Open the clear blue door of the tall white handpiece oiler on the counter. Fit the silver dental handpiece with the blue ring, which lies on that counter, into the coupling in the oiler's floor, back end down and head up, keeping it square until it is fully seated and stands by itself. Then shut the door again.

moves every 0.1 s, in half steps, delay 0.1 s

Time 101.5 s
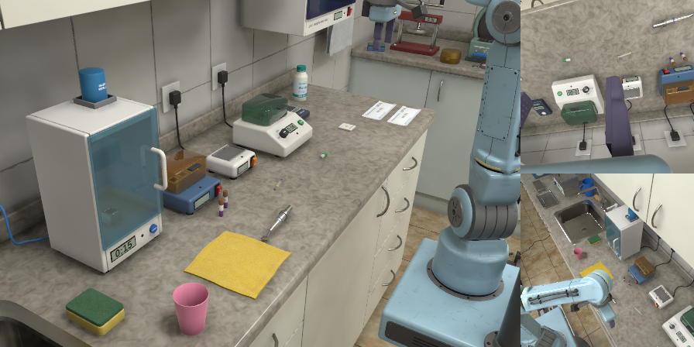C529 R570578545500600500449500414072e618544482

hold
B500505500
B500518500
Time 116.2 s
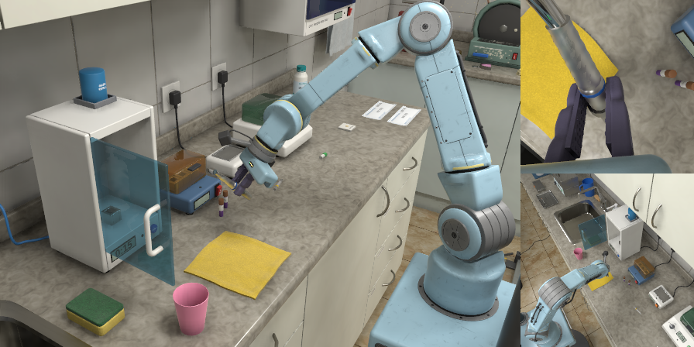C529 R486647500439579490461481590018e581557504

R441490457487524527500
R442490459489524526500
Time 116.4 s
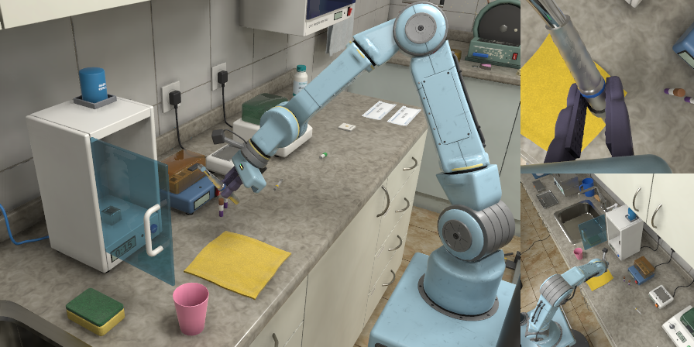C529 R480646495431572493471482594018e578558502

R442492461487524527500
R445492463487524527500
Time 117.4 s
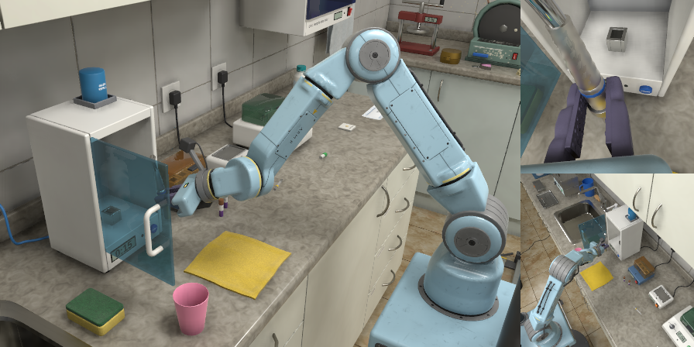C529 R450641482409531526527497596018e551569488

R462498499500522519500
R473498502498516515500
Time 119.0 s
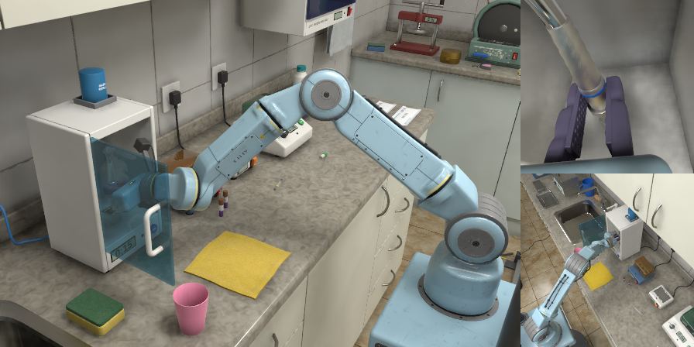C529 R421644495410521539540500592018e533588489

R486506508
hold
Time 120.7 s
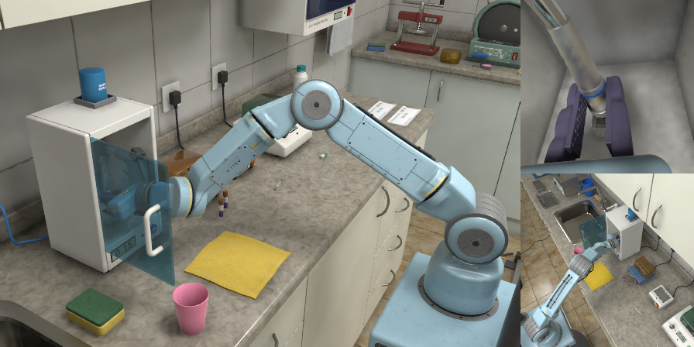C529 R420651496410521538539500592018e530593491

R500512500
R500510500
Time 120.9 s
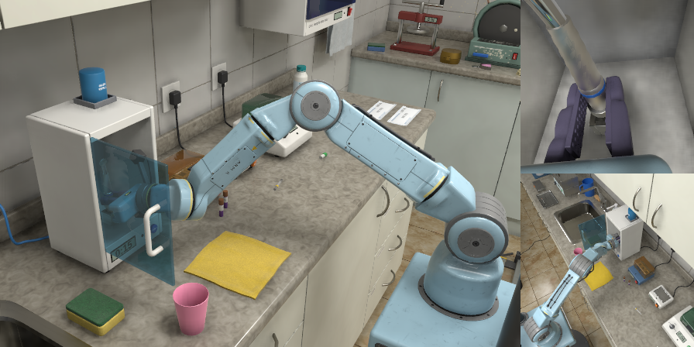C529 R420652496410521538539500592018e530594491

R500508500
R500508500
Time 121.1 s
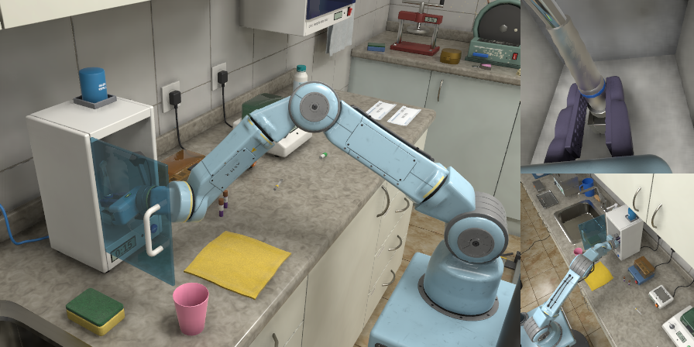C529 R420653496410521538539500592018e530594491

R500508500
R500510500
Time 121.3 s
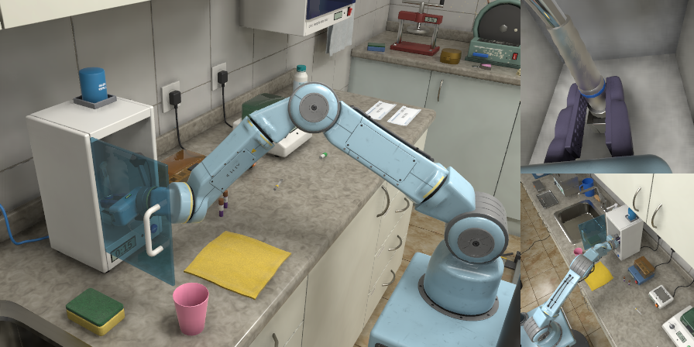C529 R420653496410520538539500592018e529594491

R500512500
R500500500500500500500
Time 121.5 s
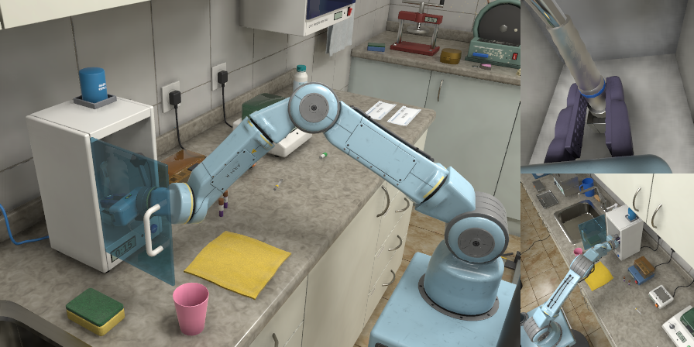C529 R420653496410520538539500592018e529595491

hold
hold
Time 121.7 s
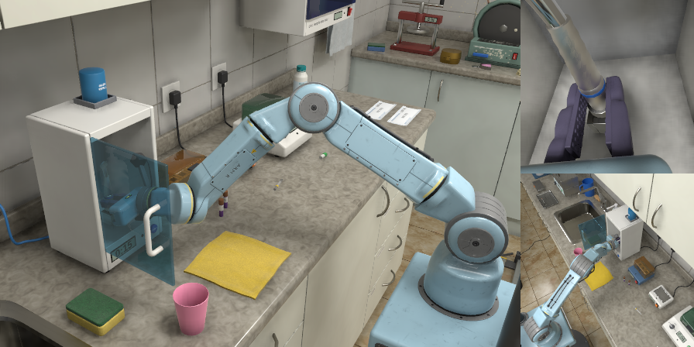C529 R420653496410520538539500592018e529594491

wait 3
R500502500499500498510
R501502502499500498509
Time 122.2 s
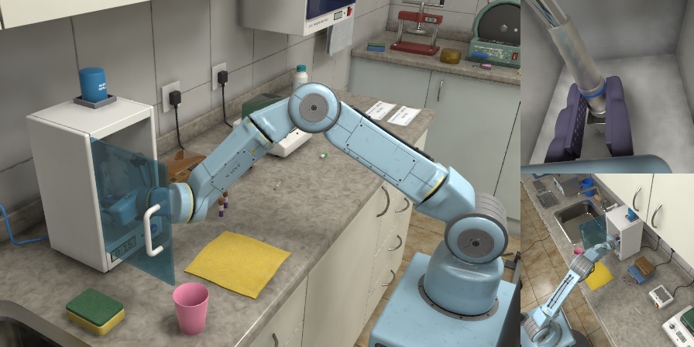C529 R420653496410520538539500592018e529594491

R501500502
hold
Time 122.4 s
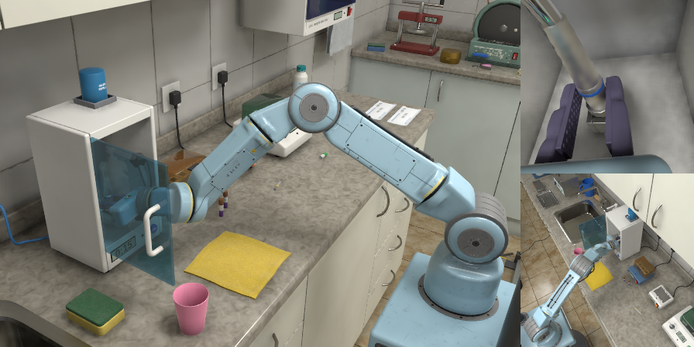C529 R420653496410521538539500592027e530594491

R500500500500500500505
R502500499
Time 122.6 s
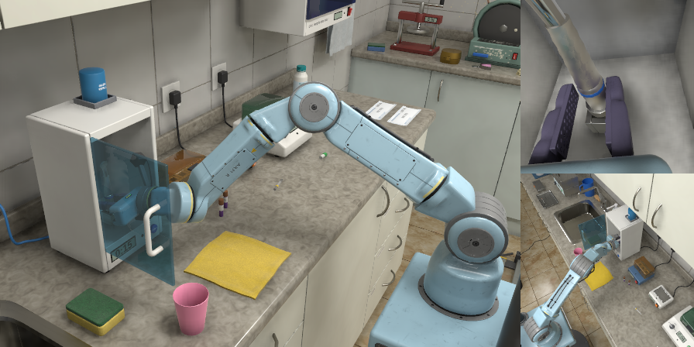C529 R420653496410521538539500592027e530594491

R506500498500500500506
R517498495
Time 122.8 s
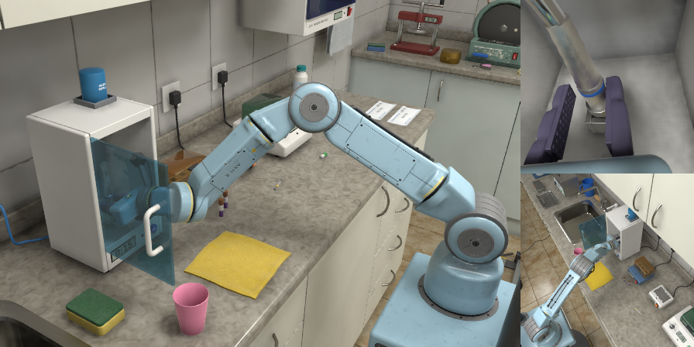C529 R420653496410521538539500592033e530594491

R530494489500500500503
R550488479
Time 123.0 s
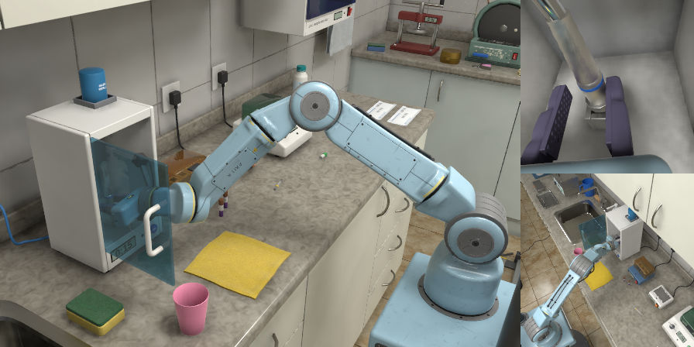C529 R423653495410521538539500592035e531591491

R566486469
R579482463
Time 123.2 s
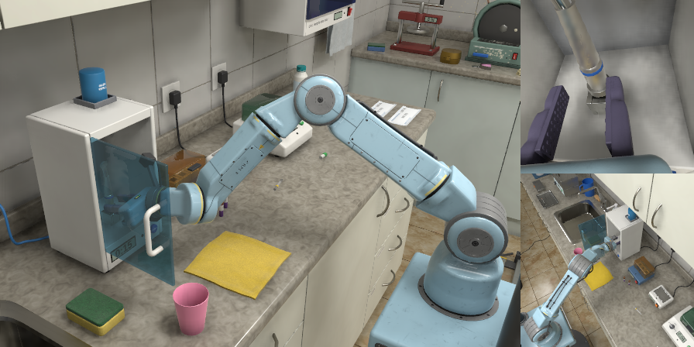C529 R429652492410521538539500592036e535586491

R588480459504502499500
R592478453508504498500
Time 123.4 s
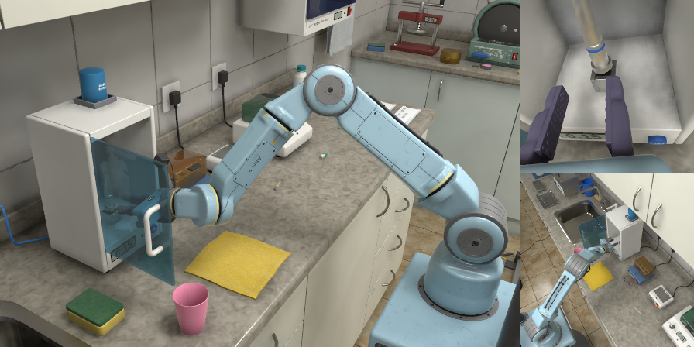C529 R438650488410521538539499592036e539580489

R591476449511508495500
R589472450514514492500
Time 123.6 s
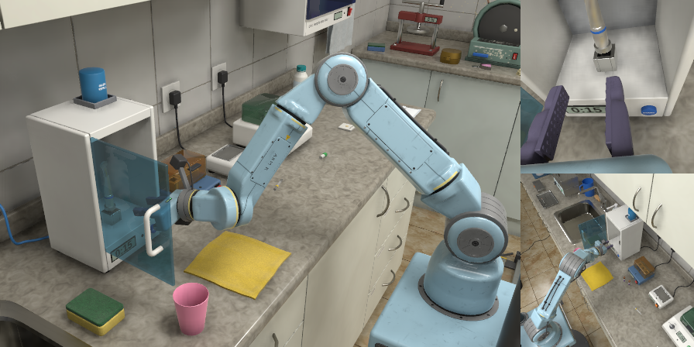C529 R449647483411521540540496592036e543574484

R589472448515518489500
R587472442515522489500
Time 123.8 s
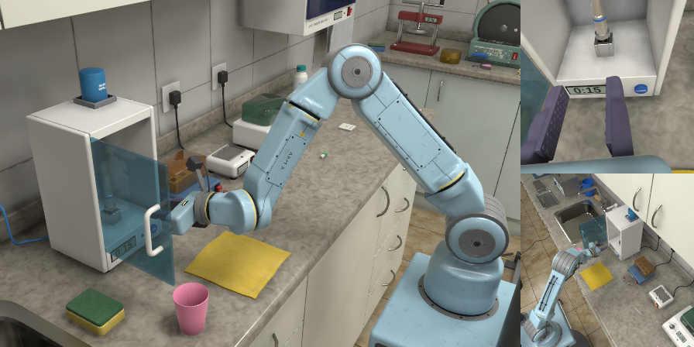C529 R458644478414521546545489589036e548569477

R581472436512524490500
R572476428506526494500
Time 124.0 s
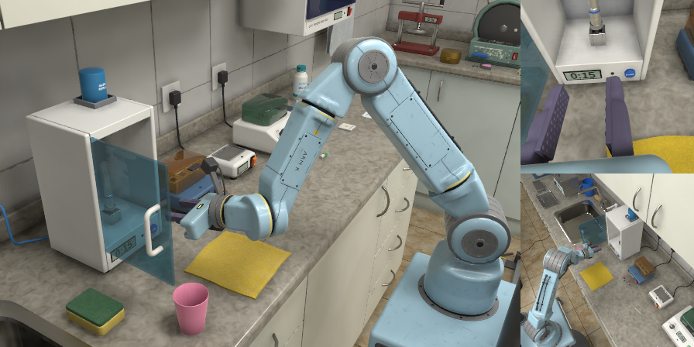C529 R467641471418522554551483584036e551565470

R562478421503528497500
R543482409502528499500
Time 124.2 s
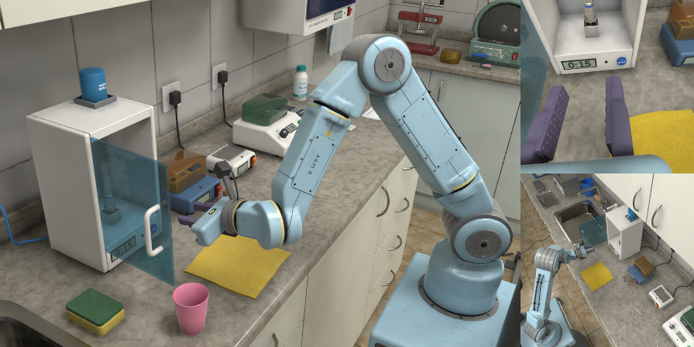C529 R475639464424522561558481579036e553564462

R525486404498530501500e487518424
R502492403495530504500e475532424
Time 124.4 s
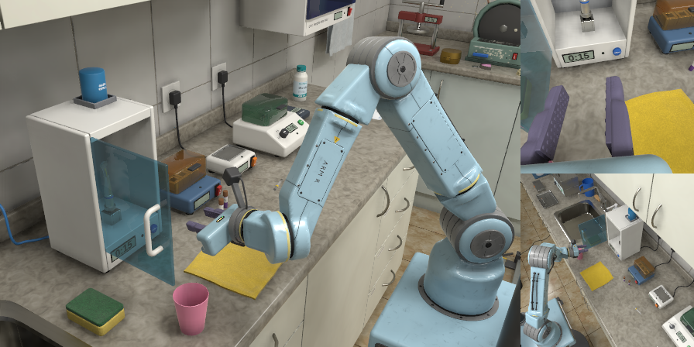C529 R479637454430522569566481573036e553565453

R481496403492530509500e467544418
R459498414491530513500e459556420
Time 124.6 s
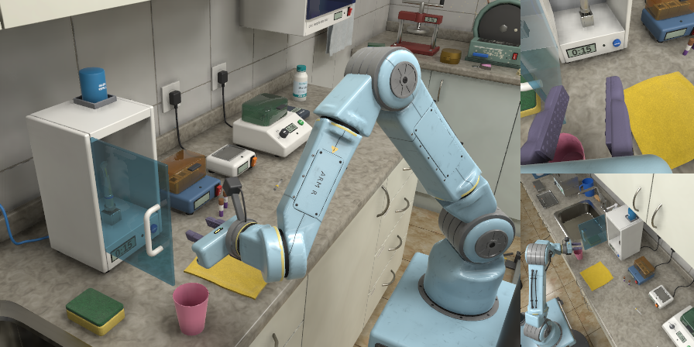C529 R479636443438522576574484565036e549570445

R445498429492528515500
R439500450494524514500e467562433
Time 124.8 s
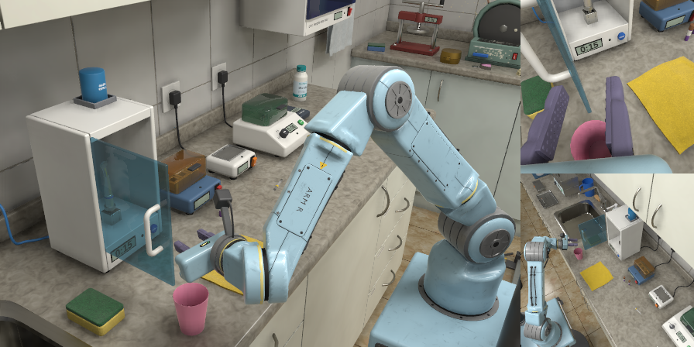C529 R473636434446522581582490557036e545576437

R441500466494518514500e473556446
R454498485497512509500
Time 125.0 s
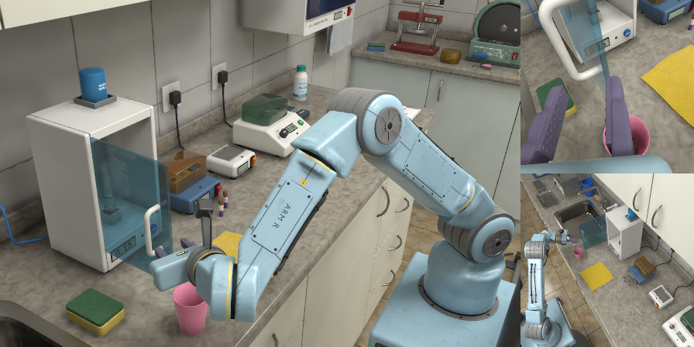C529 R467636429453521585587496549036e541583430

R468498497497506505500
R486500502499502502500
